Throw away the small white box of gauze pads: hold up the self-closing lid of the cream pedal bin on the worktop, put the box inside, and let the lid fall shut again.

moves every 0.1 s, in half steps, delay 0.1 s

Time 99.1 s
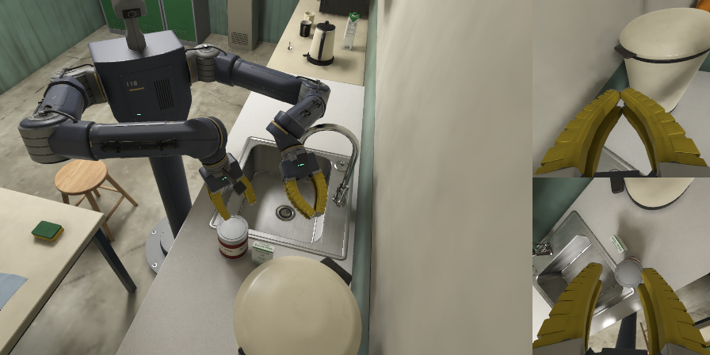C548 R488670383530595492418522447060e384619387 L538655366533544416406510469000e548653493

Le505450512
Le504442514
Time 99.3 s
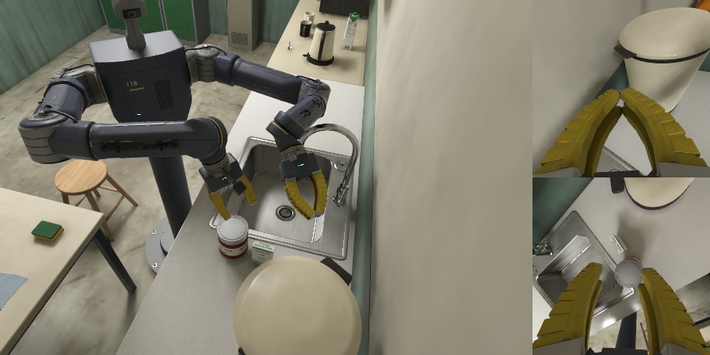C548 R488670383530595492418522447060e384619387 L538655366533544416406511469000e548648494

Le500442513
Le499440510
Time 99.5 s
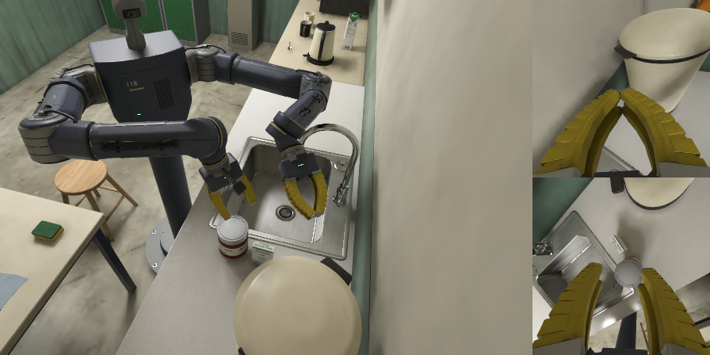C548 R488670383530595492418522447060e384619387 L538655366533544416406511468000e548642495

Le495442509
Le494442506
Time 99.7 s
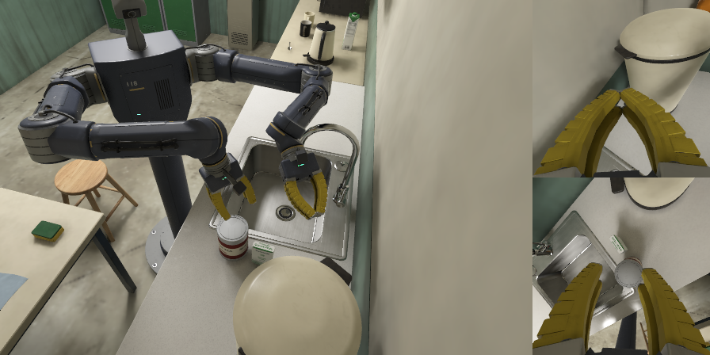C548 R488670383530595492418522447060e384619387 L538655366533544416406511468000e548638496

Le490442505
Le488442505
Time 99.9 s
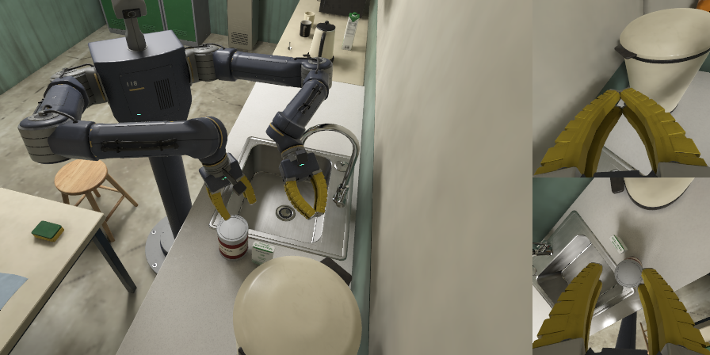C548 R488670383530595492418522447060e384619387 L538655366533544416406510468000e547632497

Le485440502
Le483440501
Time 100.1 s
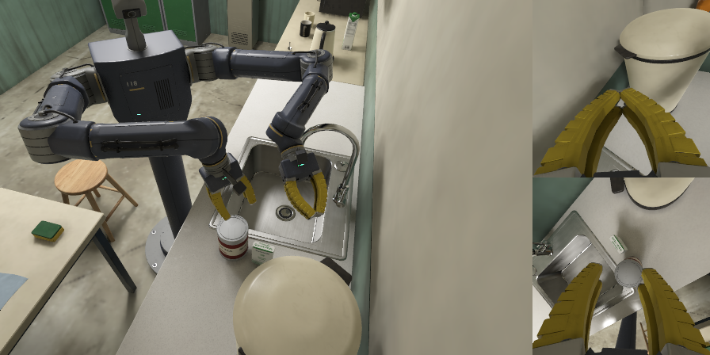C548 R488670383530595492418522447060e384619387 L538655366533544416406510469000e545623497

Le479442500
Le478442497
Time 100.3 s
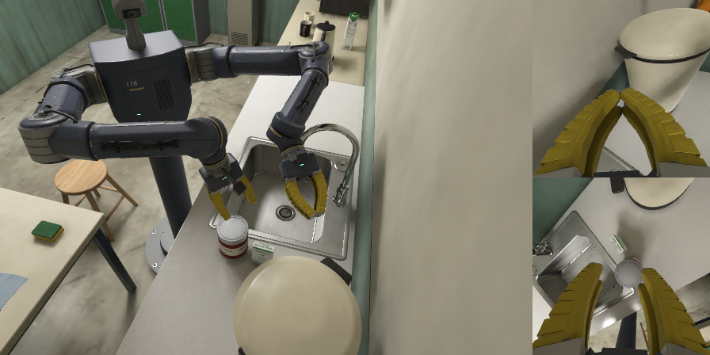C548 R488670383530595492418522447060e384619387 L538655366533544416406510469000e544620497

Le474444496
Le476452495
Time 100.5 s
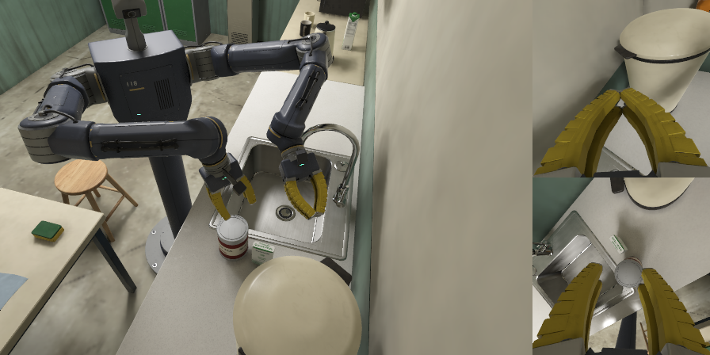C548 R488670383530595492418522447060e384619387 L538655366533544416406510469000e542614497

hold
hold
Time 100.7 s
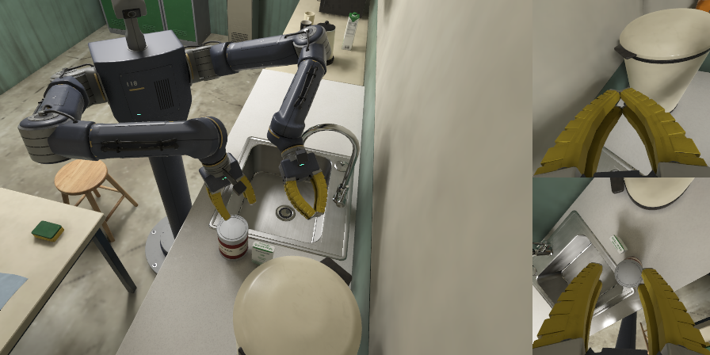C548 R488670383530595492418522447060e384619387 L538655366533544416406510469000e539608497

hold
hold
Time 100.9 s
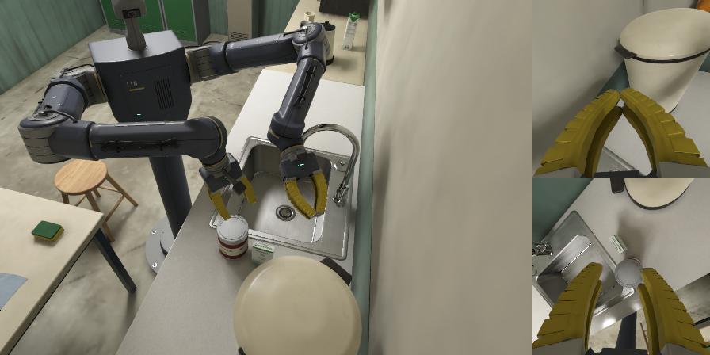C548 R488670383530595492418522447060e384619387 L538655366533544416406510469000e539608497

R504510499498496499500 L505506491
R511524497496490501500 L512514481497498503500
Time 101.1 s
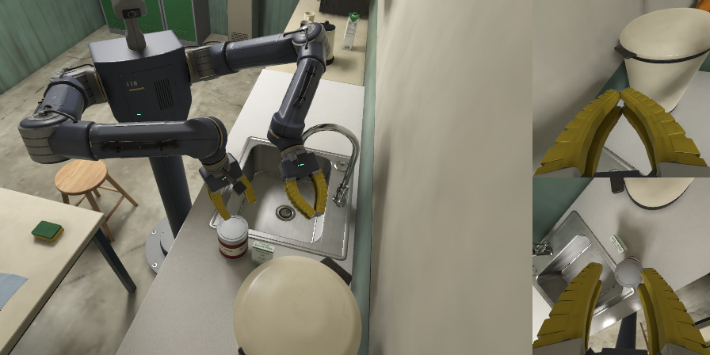C548 R488670383531595492418522447060e384619387 L538655366533544416406510469000e539608497

R522542496494482500500 L519526464492496506500e500532473
R531556495490472499500 L527532452489494507500
